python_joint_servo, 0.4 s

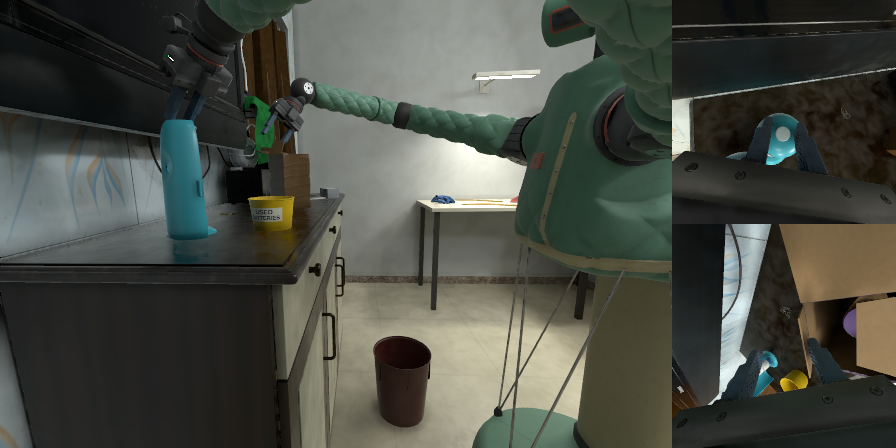R joints 116 49 -105 94 109 -56 -94, 900 -221 1188, 42 44 -80, -55 -57 -61, 60. L joints 106 44 -92 92 82 -59 -152, 964 191 1191, 63 -28 -73, -40 -91 0, 28. Torso joints 605. Base. Camera 598 786 1077, 9 -98 -17, -100 -9 -2
right.servo_j([2.029, 0.853, -1.835, 1.638, 1.907, -0.985, -1.633])
right.gripper.move(0.060)
left.servo_j([1.845, 0.770, -1.604, 1.601, 1.429, -1.032, -2.646])
left.gripper.move(0.028)
torso.move(0.605)
base.move(0.000, 0.000, 0.000)

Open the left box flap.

right.servo_j([2.041, 0.790, -1.844, 1.573, 1.922, -1.078, -1.638])
left.servo_j([1.836, 0.764, -1.613, 1.595, 1.434, -1.037, -2.650])
left.gripper.move(0.029)
torso.move(0.603)
